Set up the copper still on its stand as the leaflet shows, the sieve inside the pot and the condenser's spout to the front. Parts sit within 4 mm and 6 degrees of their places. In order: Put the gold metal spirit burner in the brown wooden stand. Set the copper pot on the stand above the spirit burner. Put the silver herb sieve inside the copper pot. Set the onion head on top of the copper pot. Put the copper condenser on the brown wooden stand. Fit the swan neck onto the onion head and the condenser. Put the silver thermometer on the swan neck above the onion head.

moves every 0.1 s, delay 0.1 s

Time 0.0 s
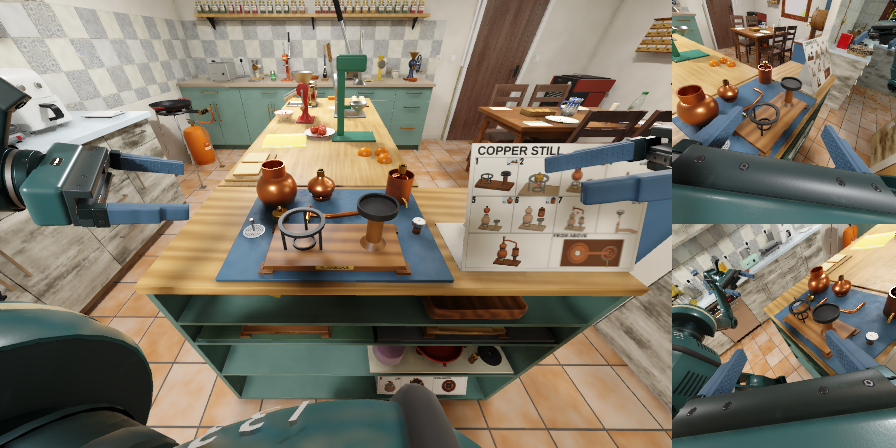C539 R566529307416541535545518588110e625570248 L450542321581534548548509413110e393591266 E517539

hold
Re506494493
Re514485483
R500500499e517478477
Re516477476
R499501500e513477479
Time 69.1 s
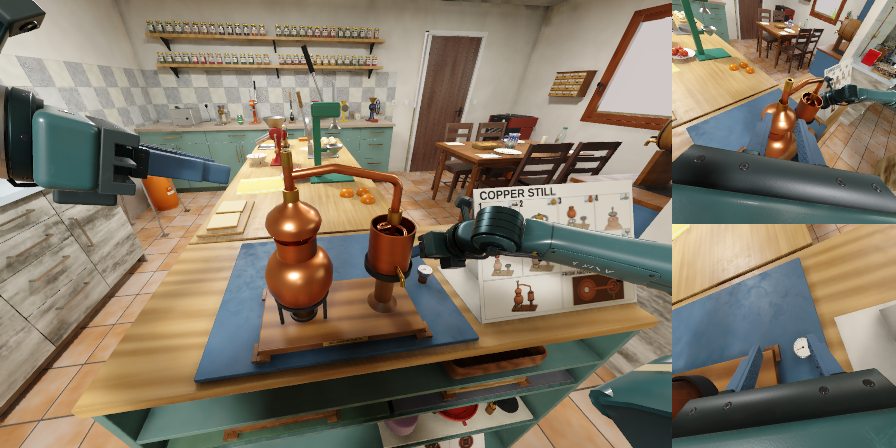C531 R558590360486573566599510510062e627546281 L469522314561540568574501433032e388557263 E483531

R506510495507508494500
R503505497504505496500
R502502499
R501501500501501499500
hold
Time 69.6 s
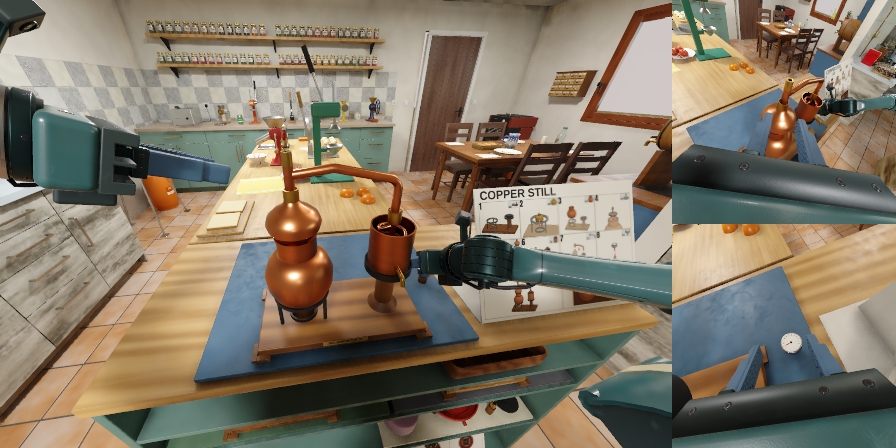C531 R560593358499567574600501500062e627548282 L469522314561540568574501433032e388557263 E483531

hold
hold
R502505504
R505512509
R505518512
R504521513
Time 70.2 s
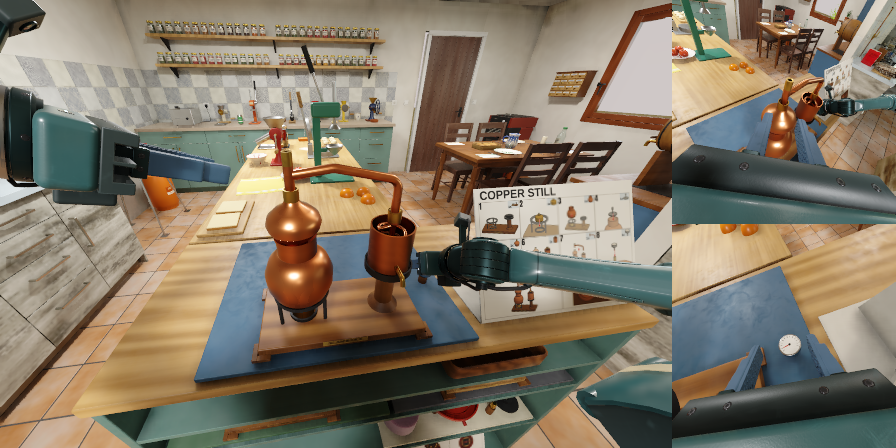C531 R561596360500567574600501500062e626549283 L469522314561540568574501433032e388557263 E483531

R502519511
R500514507
R500508503
R500503501
R500501501
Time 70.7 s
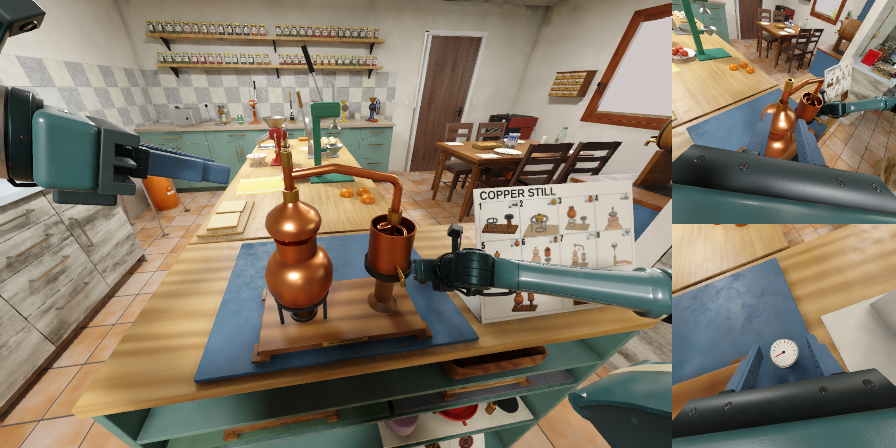C531 R562605365500567574600501500062e625551285 L469522314561540568574501433032e388557263 E483531

hold
hold
hold
R500500499500500500460
R500500500500500500460
R500500500500500500460
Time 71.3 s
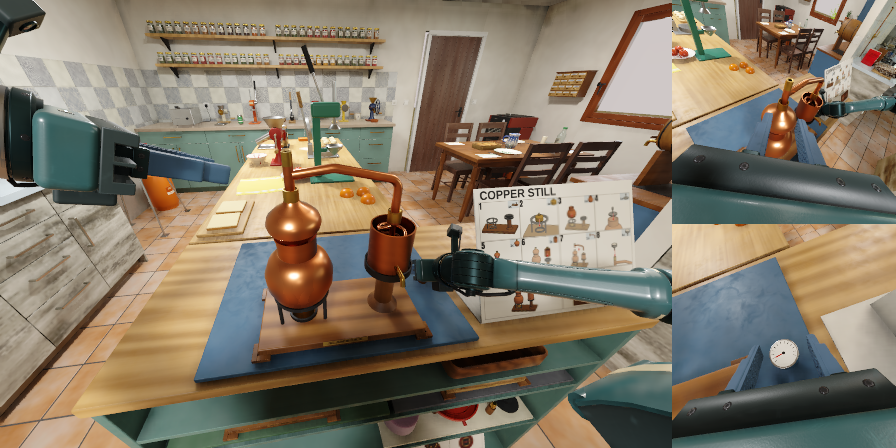C531 R562605365500567574600501500059e625551285 L469522314561540568574501433032e388557263 E483531

R500500500500500500460
R500500500500500500460
hold
hold
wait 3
R500493500
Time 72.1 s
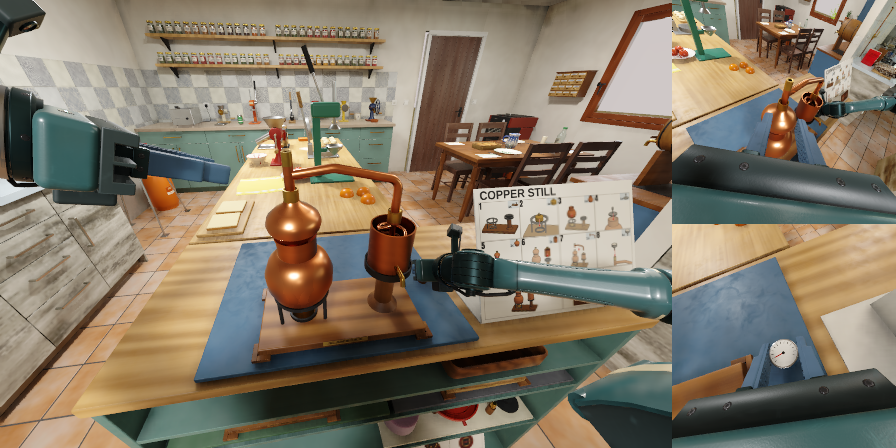C531 R562605365500567574600501500034e625551285 L469522314561540568574501433032e388557263 E483531

R500485500
R500479500
R500473500500499500500
R498463500500498500500
R496454501500496500500
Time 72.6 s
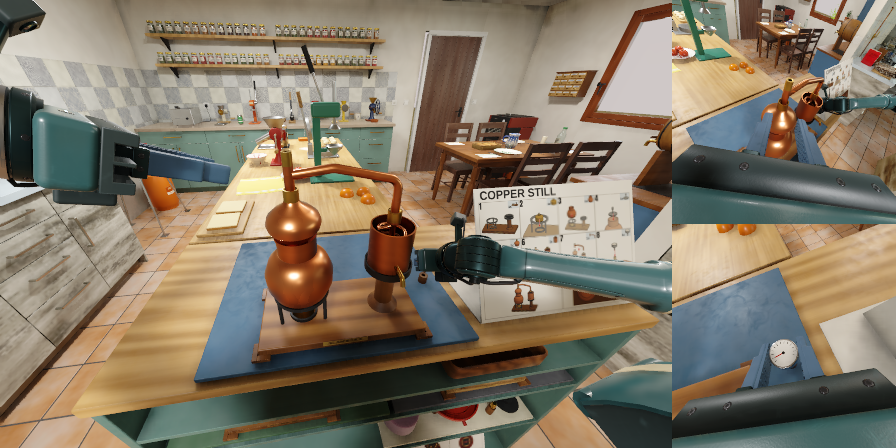C531 R562596365499567574600501500034e625549284 L469522314561540568574501433032e388557263 E483531

R492449501500493499500
R488448500501490499500
R484449499501488500500e498490504 Le500499500
R481450498500488500500e495490509
R478451496500489500500e491490514
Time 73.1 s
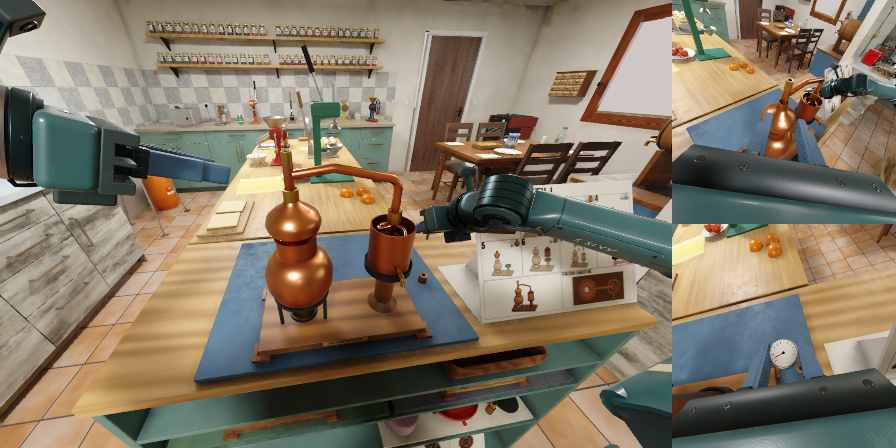C531 R557569365488567573599501515034e626545284 L469522314561540568574501433032e388557263 E483531

R475453494500490500500
R472454493500491500500
R469457490500492500500
R467460488500494500500
R465462486500495500500
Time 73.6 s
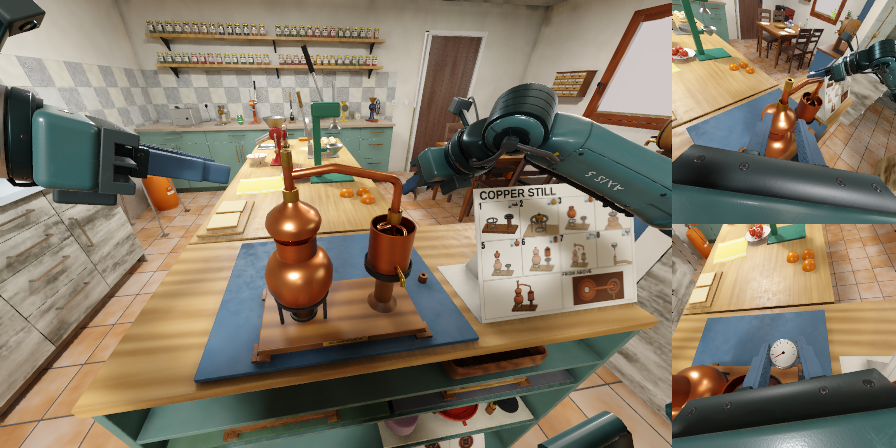C531 R542543361475567570594501533034e618539295 L469522314561540568574501433032e388557263 E483531

R463464483500496500500
R463466481501496500500
R462469479501495500500e470474518
R461471478500495500500
R459473476500493501500
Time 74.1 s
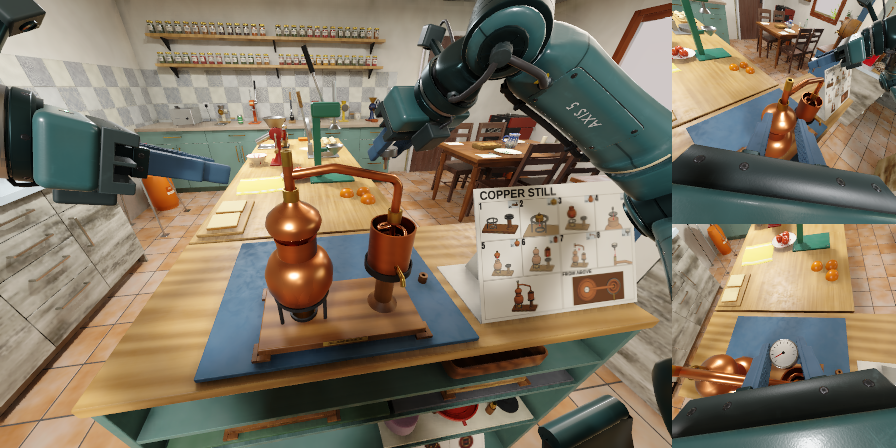C531 R522523351469567567591500542034e603527308 L469522314561540568574501433032e388557263 E483531

R458476474500491501500
R458478472500489500500
R459480470500486500500
R463486472500485500500
R470493478500486501500
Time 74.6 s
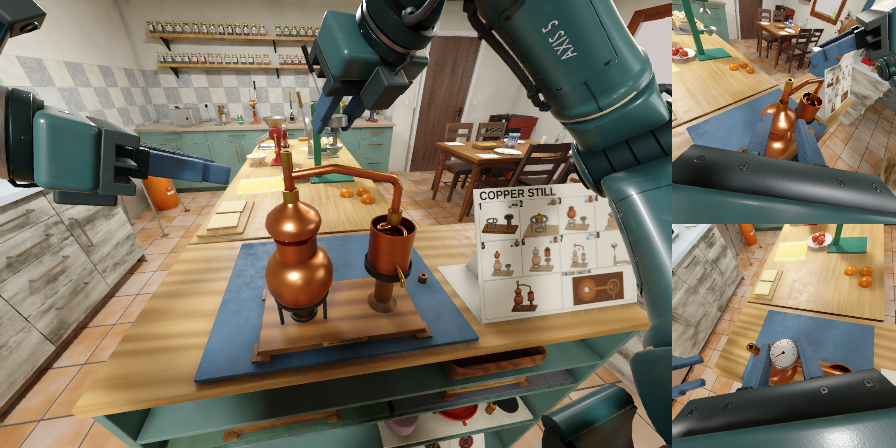C531 R499510336457567560581500558034e585515314 L469522314561540568574501433032e388557263 E483531

R483501487500491501500
R494507495
R499507499500499500500
R500504500
hold
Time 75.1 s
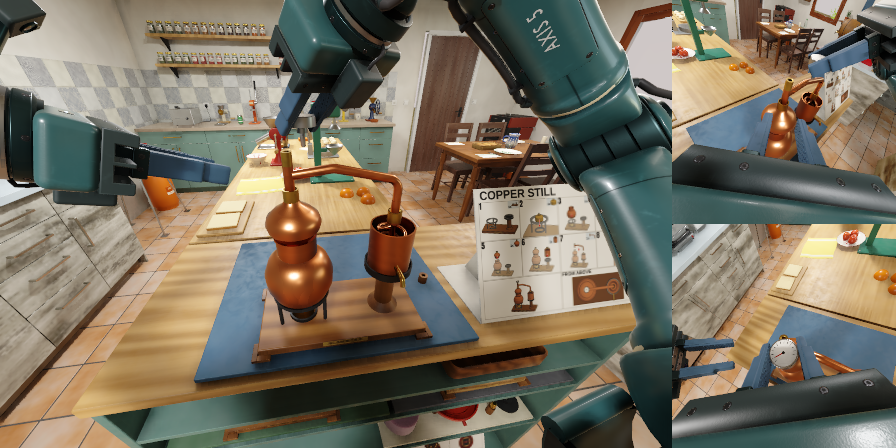C531 R491511329448567554573501569034e580515316 L469522314561540568574501433032e388557263 E483531

hold
hold
R495500505
R489501510
R485502513
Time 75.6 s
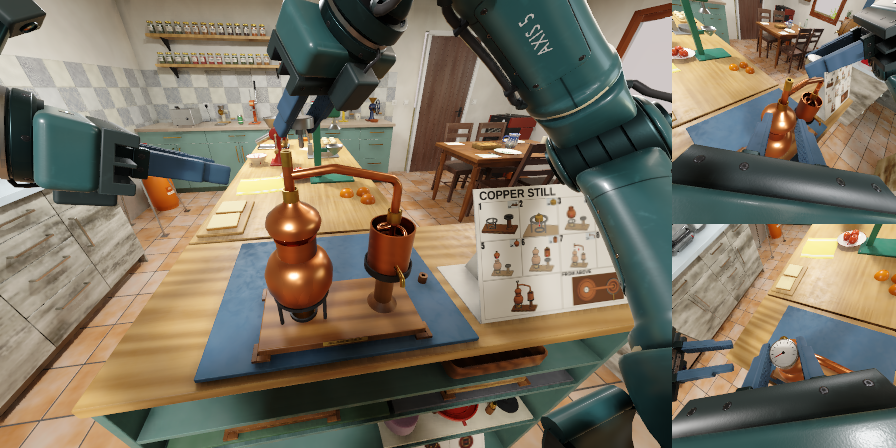C531 R489511331449567554573501569034e580515316 L469522314561540568574501433032e388557263 E483531

R485503514
R489506510
R494509505500500500500
R498511502
R500511500
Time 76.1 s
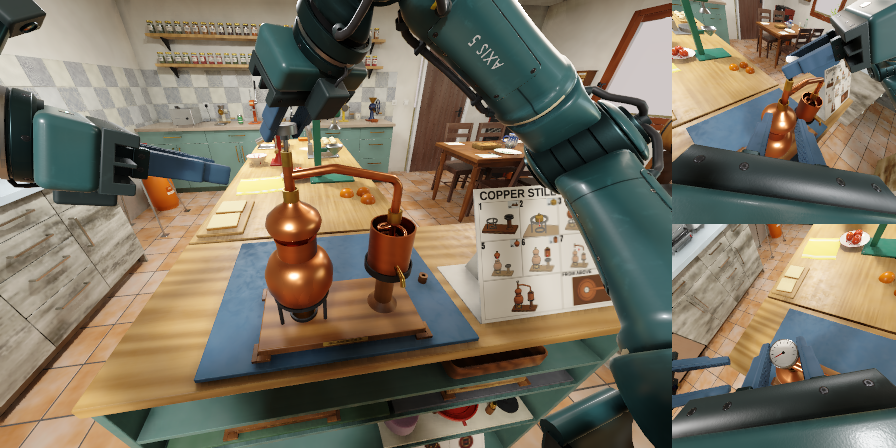C531 R483514336449567554573500569034e575517318 L469522314561540568574501433032e388557263 E483531

R500509500
R500507500
R500504500
R500502500
hold
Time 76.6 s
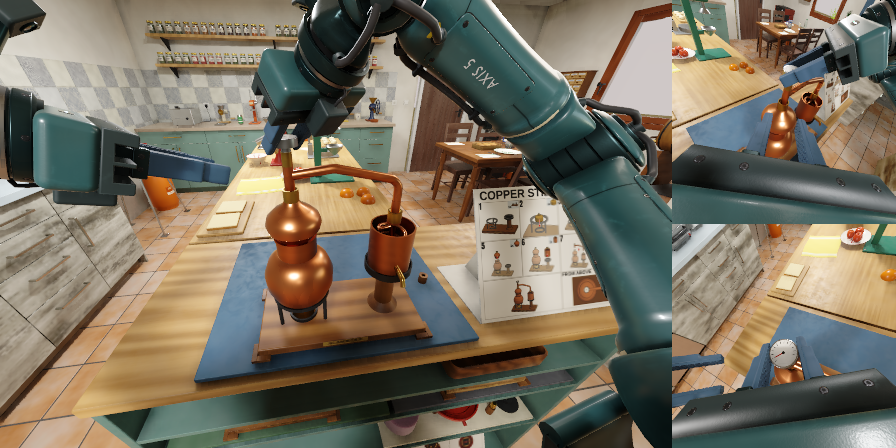C531 R483518336449567554573500569034e576519319 L469522314561540568574501433032e388557263 E483531

hold
R500502500499500500520
hold
R500500501500500500500
hold
hold
